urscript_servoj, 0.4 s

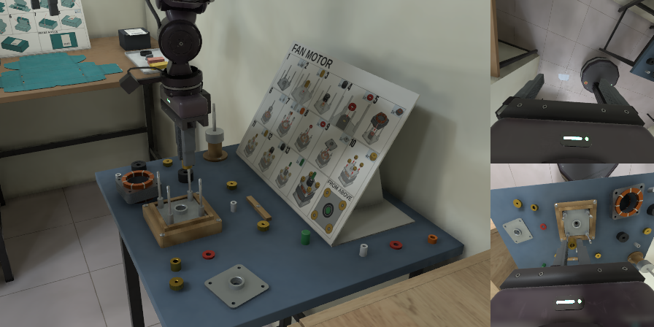R joints 98 65 -113 126 -75 -7 -15, 359 -251 149, 0 -1 -100, 26 97 -1, 17. L joints -9 123 4 111 -71 28 120, 401 424 309, 0 0 -100, 0 -100 0, 110. Torso joints 816. Base. Camera -92 -925 546, 59 67 -46, 75 -66 0
servoj([1.7083, 1.1258, -1.9736, 2.2001, -1.3125, -0.1188, -0.2593]) # right
rq_move(216) # right
servoj([-0.1584, 2.1506, 0.0771, 1.9397, -1.2432, 0.4908, 2.0925]) # left
rq_move(0) # left
set_torso([0.816])
set_base([0.000, 0.000, 0.0000])

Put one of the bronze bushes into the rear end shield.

servoj([1.5639, 1.0284, -2.0521, 2.1176, -1.1479, -0.2529, -0.2711]) # right
rq_move(255) # right
servoj([-0.1572, 2.1495, 0.0760, 1.9407, -1.2432, 0.4898, 2.0927]) # left
set_base([0.000, 0.000, -0.0001])
